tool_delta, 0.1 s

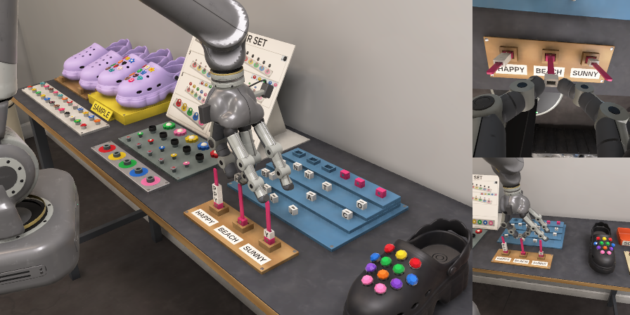R -38 535 989, 2 100 -2, 61 -3 -79, 14, tips 0 -20 176, 30 110 168, 0 17 178, -30 114 166. Base. Camera 666, -3 45 89, 100 7 0

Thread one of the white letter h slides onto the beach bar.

R500500509500500500486t500502499i500500500m500495498r500503498 B500500500
